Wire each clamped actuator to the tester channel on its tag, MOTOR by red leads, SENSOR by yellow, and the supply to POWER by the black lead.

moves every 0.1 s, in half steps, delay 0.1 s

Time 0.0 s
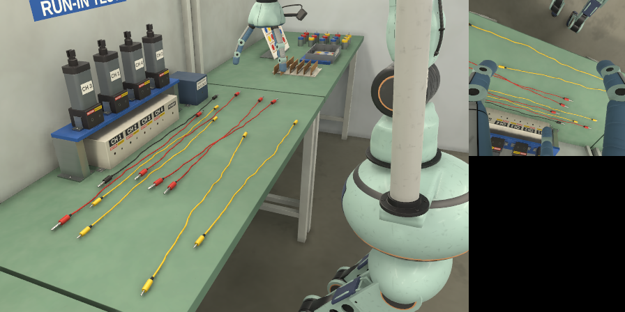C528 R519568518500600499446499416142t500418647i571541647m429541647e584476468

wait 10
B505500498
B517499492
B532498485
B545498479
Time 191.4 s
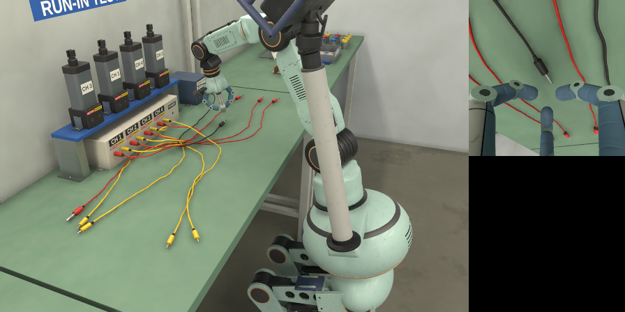C528 R484638604521597513495488599028t500478633i519511633m481511633e531552538

R495500494530588511500
R495500496531590514500
R495500496533588516500
R495500496534588519500
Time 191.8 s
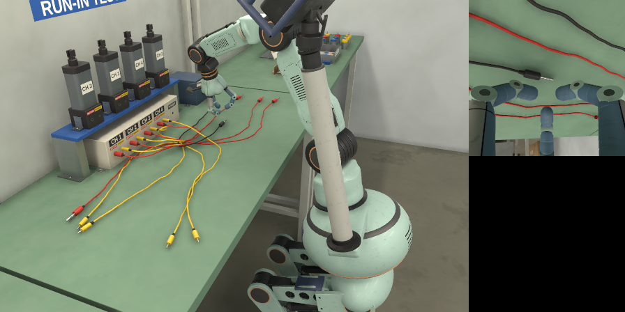C528 R483638604523595521558469575028t500478633i519511633m481511633e531551536

R493500496533588521500
R495502496533586522500
R495504496534582525500
R495506494534578527500
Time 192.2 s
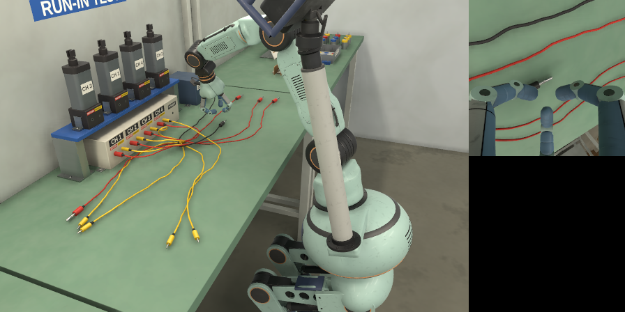C528 R482639603525592530594470515028t500478633i519511633m481511633e531551534

R495518496523556520500
R496528499514534510500
R500520500505516504500
R501506498
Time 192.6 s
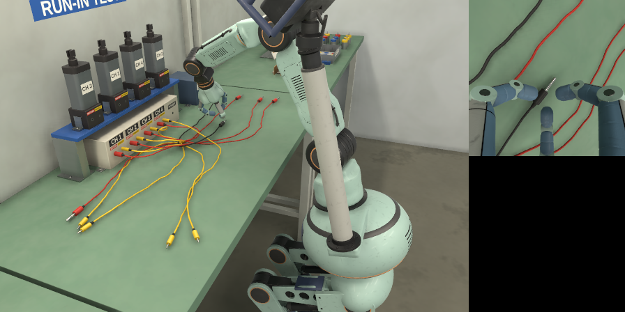C528 R481643603526590534596478483028t500478633i519511633m481511633e530551534

hold
hold
R502504494500490500500
R502508486500482500500
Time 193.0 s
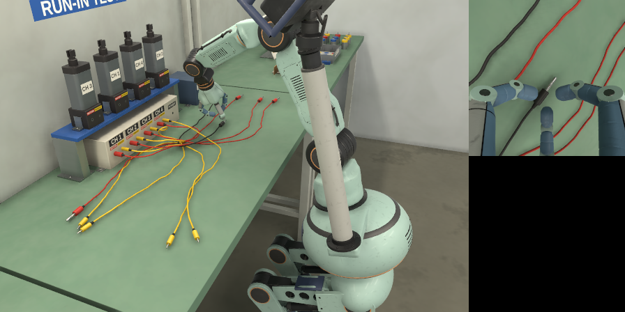C528 R481643602525590534597479486028t500478633i519511633m481511633e530551534

R504510478500474500500
R503512476500468500500
R504516478499470502500
R503522482500476500500
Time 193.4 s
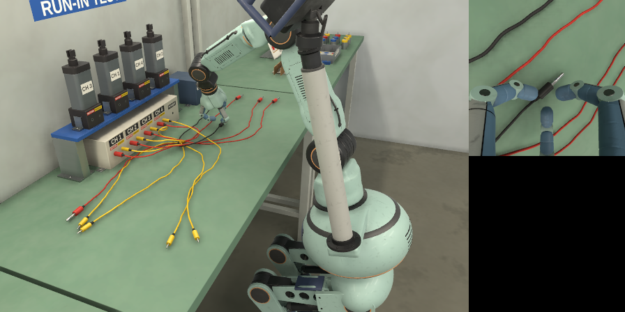C528 R482646598517591539598479507028t500478633i519511633m481511633e535548530

R501528490500488500500
R499534496
R500530500
R500524500t500506500i496498500m504497500
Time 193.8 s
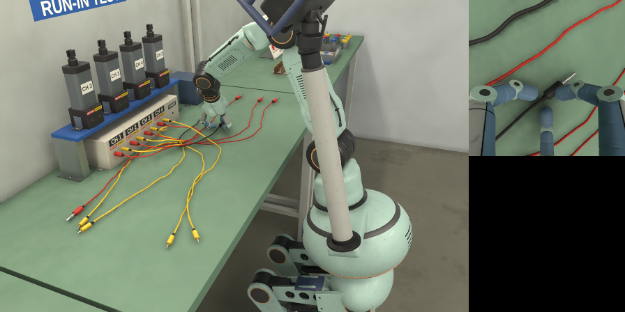C528 R482652596515590540597479512027t500479632i519511632m482511632e534548530

R502518501i496498501m503497501
R502518501i496498501
R502518501498500499500t500503501m503497501
Rt500503501m503497501
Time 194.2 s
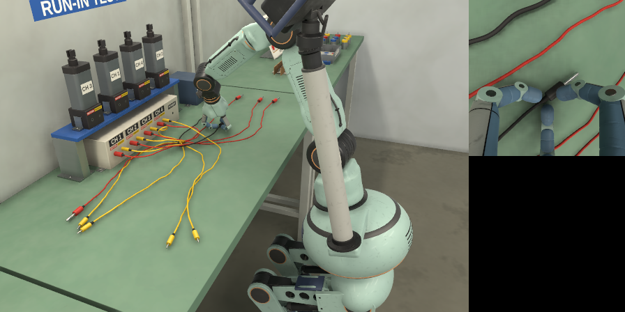C528 R482652596514590541597479512020t500485632i520511631m487509632e534549530

Ri497498502
Rt500503501i501501502m503497501
Rt500503501m503497501
Rt500498501m503497501
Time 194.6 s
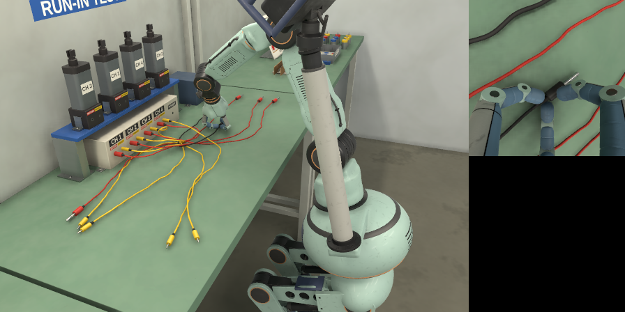C528 R482652596514590541597479512014t500489632i520512631m491506632e534549530

Ri502501502m501499501
Rt500501500i499499501m501498499
Rt500503499i496498500m503497497
R501514502
R501506502
R501494502m503497498
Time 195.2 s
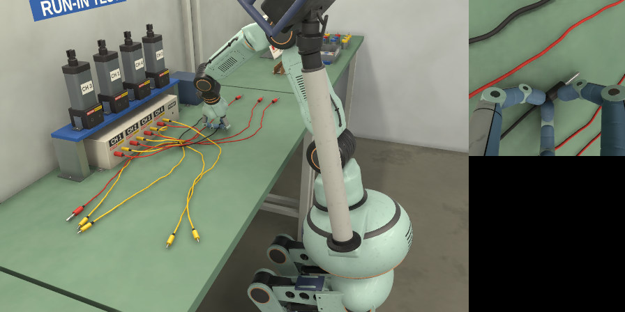C528 R482652596515590540597479512014t500489631i521512630m492505632e534549530

R501482502
R502468501i498499500
R501458498i501500501m501498499
R500458500t500502499
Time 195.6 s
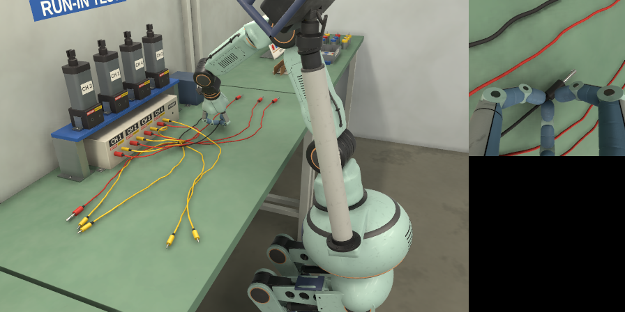C528 R482646596515591540597479512011t500489632i518510631m493505632e537547529

R500472500
Rm502498499
hold
hold
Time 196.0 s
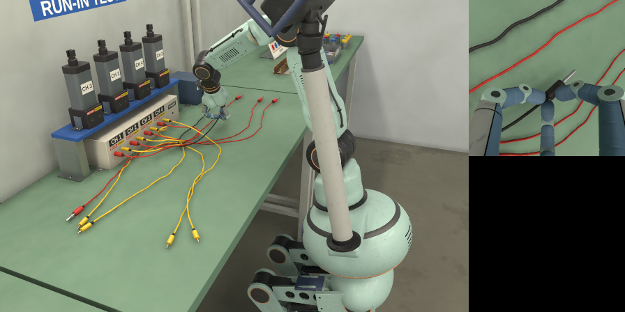C528 R482643596515591540597479512011t500489632i519510631m493505632e538547528

R496486501498490499500t500503498i498499499m504497497
R490472499494478500500
R484472497487464500500
R478480497483450501500t500503498i498499499
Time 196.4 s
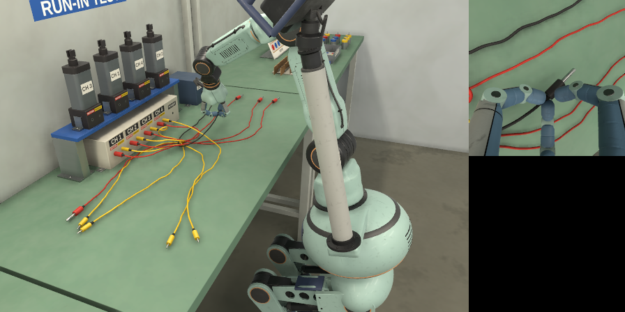C528 R480638596508593537594480529010t500490632i517509631m493505632e540546527

R473490498486442504500t500504498i498499499m504496497
R473494498490438505500t500505498i497499499m505495496
R473496498494438507500i497499499m506495496
R473498500500438508500t500506497i497498499m507494495
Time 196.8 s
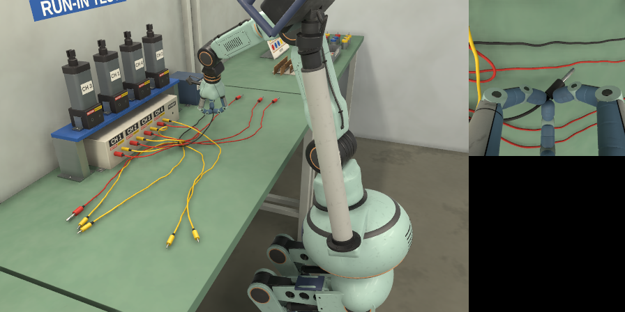C528 R473637595490595529572487568008t500490632i515509630m494506632e543545526

R472500502506440508500t500506496i496498498m508493494
R472500504510440509500t500507496i496498498m509493493
R472498504516440511500t500508495i496498498m510492492
R471498506520444510500i496498498m510492491
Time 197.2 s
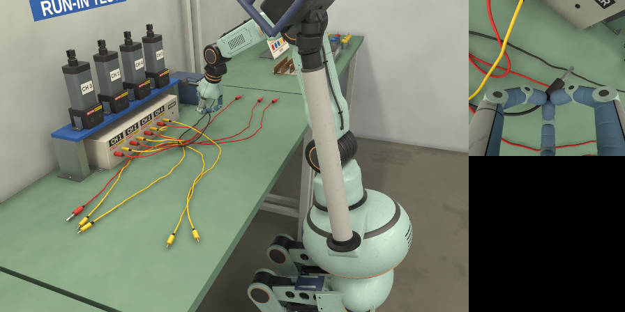C528 R466636596471592526536485592004t500492632i511506628m495506633e544545525

R463508512520454508500t500509495i497498499m511490491
R456522516517466505500t500509494i497498499m511490490
R453532517510480503500t500510493i496498498m512489489
R460532515t500511493i495498498m513488488
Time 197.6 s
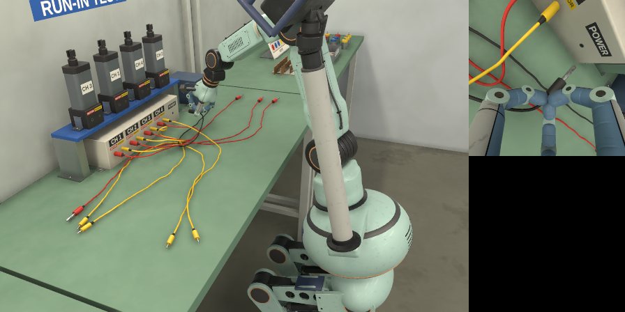C528 R457640599460587528512475596002t500493632i509505627m495507633e540546528

R476522510t500510493i496498498
hold
Rt500510493i496498498
hold
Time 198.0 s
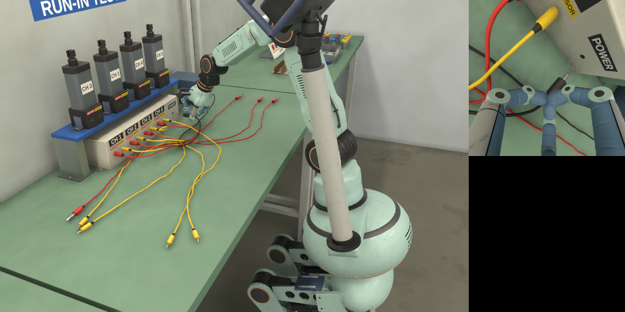C528 R454643600459587528512475596001t500493633i509504627m495507633e537548531

R498502501
R490502505501498502500
R482502511501496504500
R482500511501496502500
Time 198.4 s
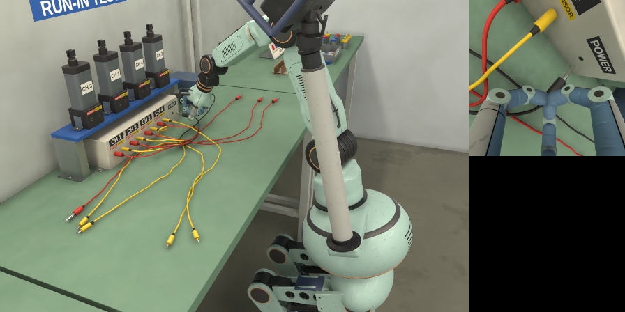C528 R451643602457586527511475596001t500493633i509504628m495507633e536548532

R485500508
R488500505
R489500503
R493500502
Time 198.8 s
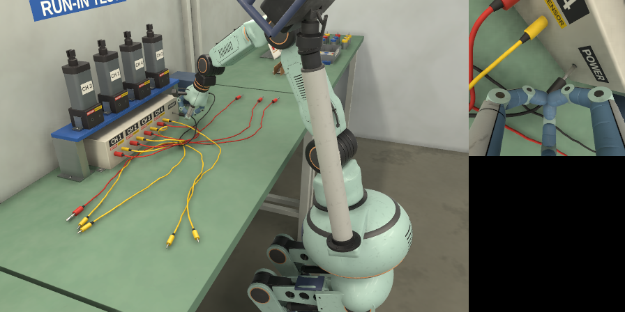C528 R449643603457586528510474596001t500493633i509504628m495507633e534549534

hold
hold
R491500503501500504500
R481500507502500507500
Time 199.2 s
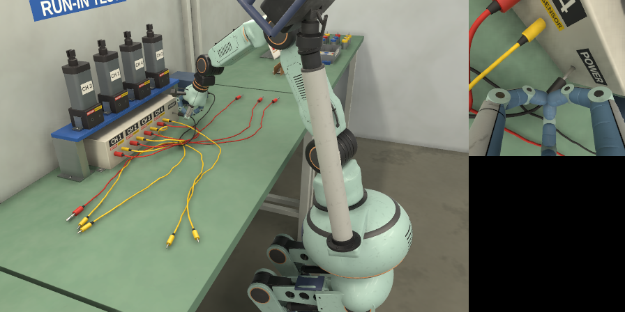C528 R448643603456585528510474596001t500493633i509504628m495507633e533550534

R476500510505500512500
R474498511506500514500t500512492i495498497m515487487
R473502513505500510500t500513491i493497496m516486485
R471502514t500514490i492497495m518485483
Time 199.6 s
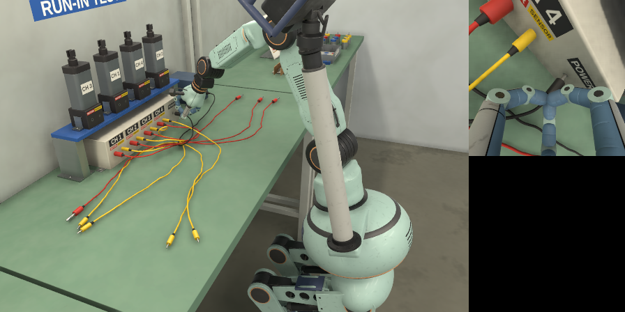C528 R444643605450581531513472595001t500493633i508504628m495507634e532550535

R478502512t500515489i491496494m518485482
hold
R488502507
hold
Ri492497494m519486483
R494502505t500508493i496499497m512490488
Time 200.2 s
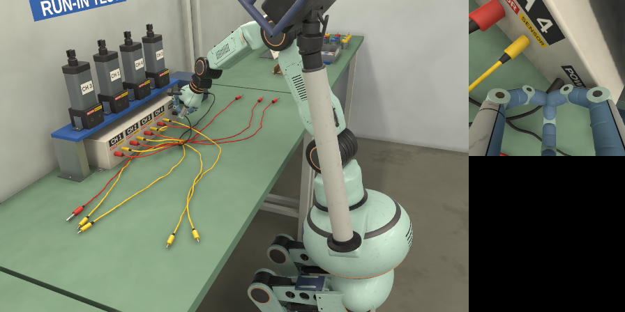C528 R443643605450581531513472595000t500493633i508503628m495507633e531551535

R501502502t500496498i503503502m499497496
R504502501t500488500i509506505m489503499
R504500499t500487501i509507505m487504500
R510484495t500489501i509507505m486504501
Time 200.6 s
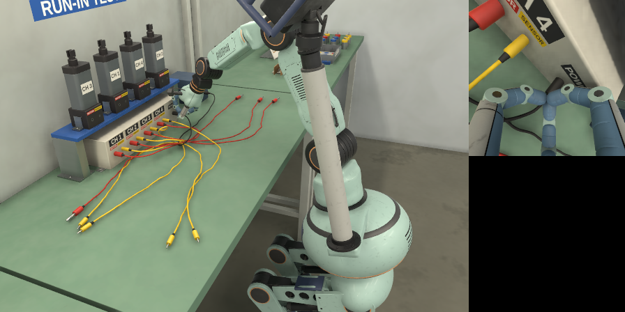C528 R443643605449580531513471595010t500486632i511505629m491508631e532550535

R520466489t500495500i507506504m493502501
R540454477t500498500i504503501
R548452460498496499500i502501500
R511466430497480495500i500499499
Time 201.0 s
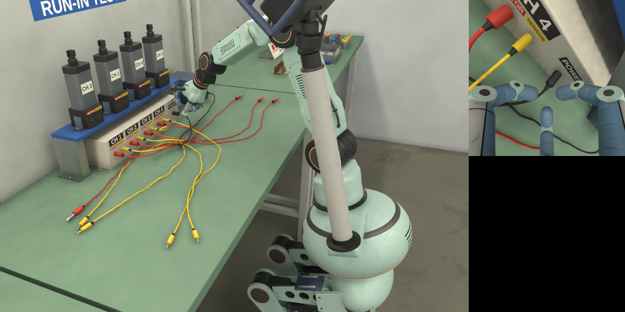C528 R449635601449580531512471595028t500478633i519512633m481511633e541546528

R464488406497462491500
R436500395497454491500
R430502391498454493500
R433500390498456493500
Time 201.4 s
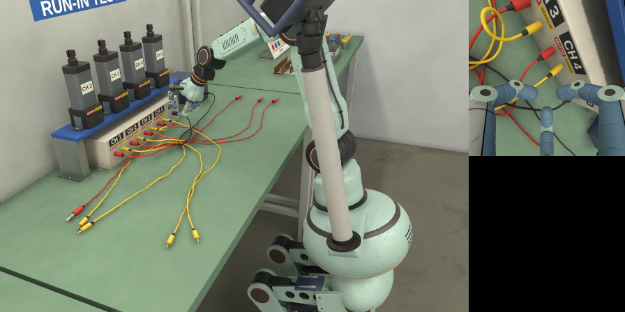C528 R441632581447584515485473595028t500478633i519511633m481511633e541546526

R434502386498454493500
R434502386498454493500
R435500382500454494500
R440502382499456496500
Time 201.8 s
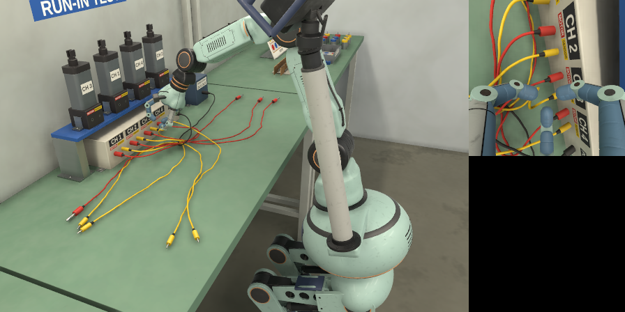C528 R427633555450587497453475584028t500478633i519511633m481511633e534548527

R443502383499456496500
R446500381499456496500
R445500377499456496500
R449502378501456496500
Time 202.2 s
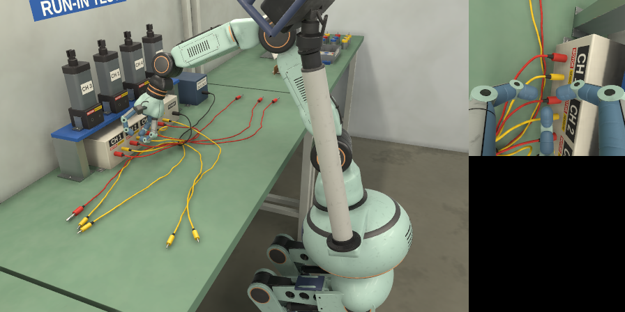C528 R416633529457589483427477565028t500478633i519511633m481511633e523553526

R451502377501456498500
R454500375501456498500
R458500377501458498500
R461504373502456499500
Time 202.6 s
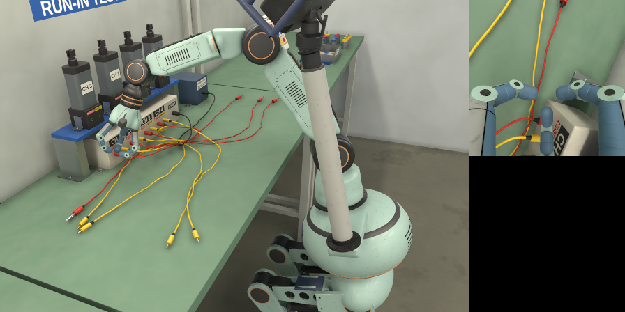C528 R405633502467590471409478537028t500478633i519511633m481511633e510561520

R464508378502458501500
R464522383500466500500
R466538392500474500500
R471542422500486500500
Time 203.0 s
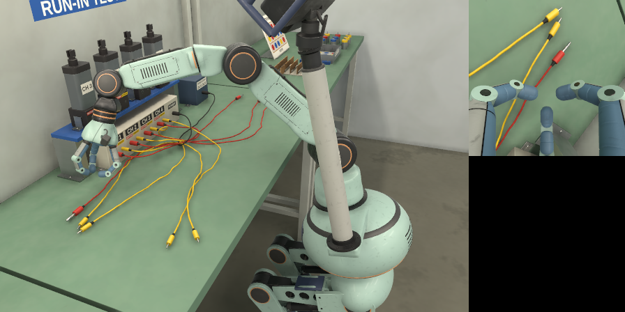C528 R398636475477591465403479510028t500478633i519511633m481511633e497573510

R479538452
R490522478
R498508493499500502500
hold
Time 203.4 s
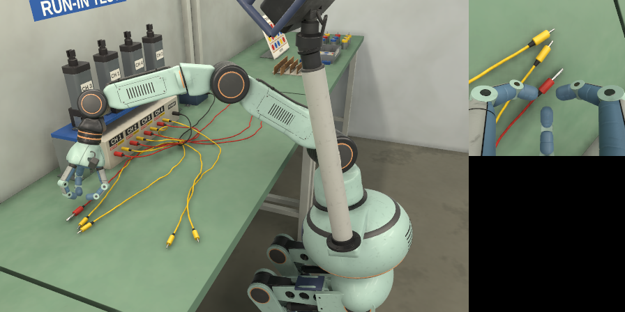C528 R394643466478591464402479506028t500478633i519511633m481511633e493578506

hold
R497512503500494500500
R496524505498486499500
R494532507498482499500
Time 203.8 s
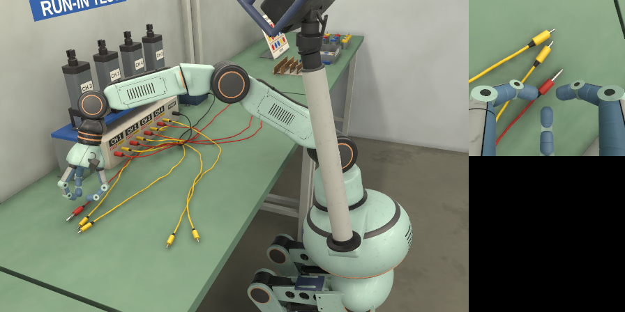C528 R394645466479591463402479502028t500478633i519511633m481511633e491580507

R494532507500482500500
R497528503500486500500
R498520501500492500500
R499516502
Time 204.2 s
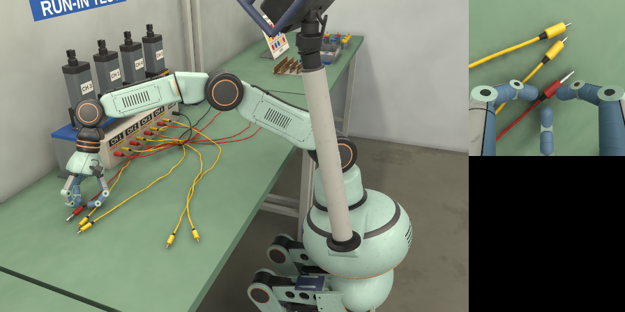C528 R393651467484590461403479491028t500478633i519511633m481511633e488585507

R500516500t500505500i496498500m505498500
R500516500t500505500
Rm504497500
Rt500504500m504497500
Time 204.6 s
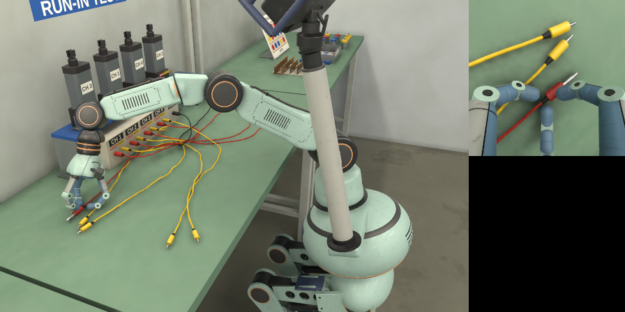C528 R393652467484590460403479490022t500483632i519511632m485509633e488585507

R498516501m504497500
Rt500503501m505497500
Rt500503501i500500501m505497500
R500516500t500504501m505497500
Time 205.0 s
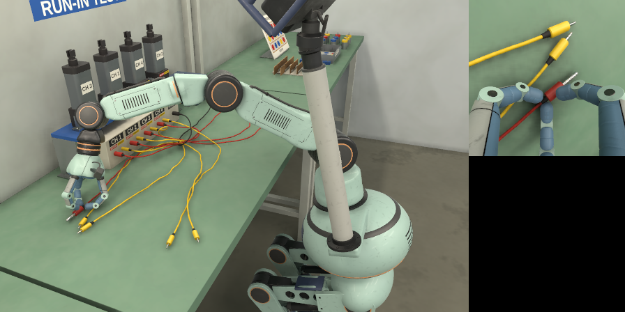C528 R393652467484590460403478490016t500486632i519511632m489506633e488585507

Rt500504500m501500500
Rt500504500i500501501
Rt500501499i498500500m503498498
Rt500502498i495498499m506496496
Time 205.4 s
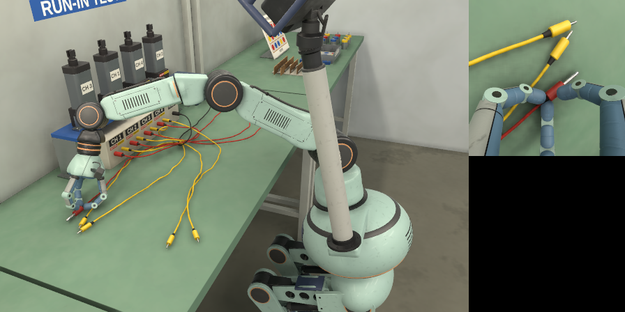C528 R393652467484590460403478491014t500490633i521512632m491506633e488584507

R498512499i495497499
R498504499
R500494500
R501480498
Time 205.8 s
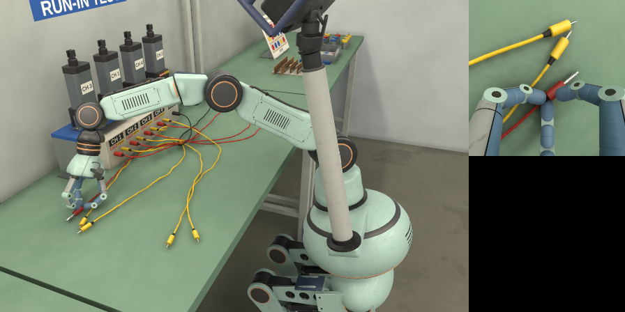C528 R393652467484591460403479490010t500490632i517510631m493505632e488585507

R501466498
R500458500t500501499i501501500m503497498
R500456500i501501501
R500472500
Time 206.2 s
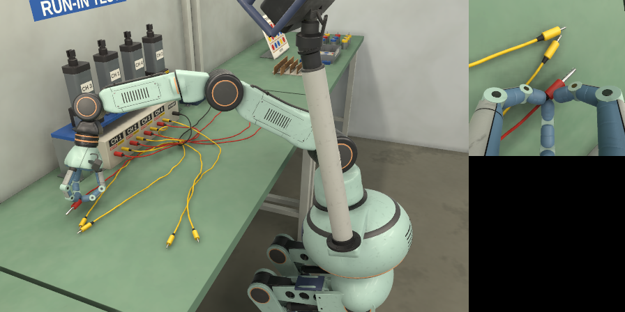C528 R393643467484591461403479490009t500490632i517510630m493505633e489584507

hold
hold
hold
hold
R504474501t500503499i499499499m504497497
